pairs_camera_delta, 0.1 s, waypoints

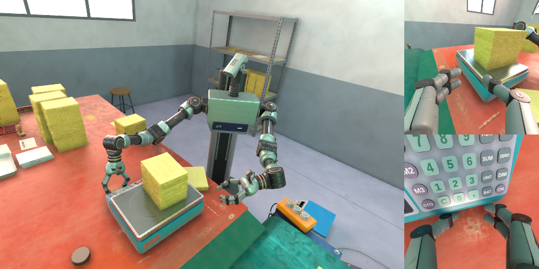R -413 267 1044, -3 98 20, -81 10 -58, 45, tips 0 -32 145, 12 30 146, -12 30 147. L 81 236 873, -96 25 -10, -22 -51 83, 38, tips 0 29 146, 12 -27 147, -12 -27 147. Camera 1591, 9 -86 -50

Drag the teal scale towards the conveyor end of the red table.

R: position x=+16 y=+15 z=-21 rotation rx=-0.9 ry=-2.6 rz=-2.7 grip=+4 thumb thumb_x=+0 thumb_y=-5 thumb_z=+1 index index_x=+0 index_y=-3 index_z=-1 middle middle_x=+0 middle_y=+0 middle_z=+0 | L: position x=+0 y=+1 z=+0 rotation rx=+0.1 ry=+0.0 rz=+0.1 grip=+1 thumb thumb_x=+0 thumb_y=+0 thumb_z=+0 index index_x=+0 index_y=+0 index_z=+0 middle middle_x=+0 middle_y=+0 middle_z=+0
